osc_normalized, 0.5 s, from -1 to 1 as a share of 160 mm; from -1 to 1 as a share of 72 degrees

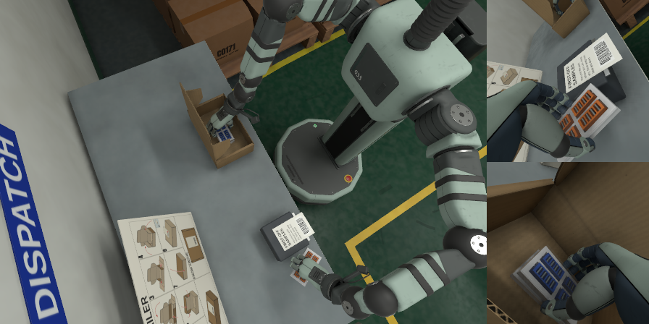R 539 -155 35, 0 0 -100, 100 4 0, 51, tips 13 7 104, 18 71 105, 4 71 105, -10 70 102. L 512 386 98, 1 -1 -100, -44 90 -1, 48, tips 13 -7 105, 18 -68 105, 3 -68 105, -10 -68 102. Base. Camera 681 249 977, -16 -26 -95, -89 45 3

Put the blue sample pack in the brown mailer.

[-0.042, -0.002, 0.374, 0.000, 0.000, 0.000, -0.66, 0.000, -0.059, 0.000, 0.001, 0.048, 0.000, 0.000, 0.052, 0.001, -0.001, 0.051, 0.000, 0.161, -0.715, 0.127, 0.005, 0.006, 0.080, 0.18, 0.000, 0.000, 0.000, 0.000, 0.000, 0.000, 0.000, 0.000, 0.000, 0.000, 0.000, 0.000, 0.000, 0.000, 0.000]
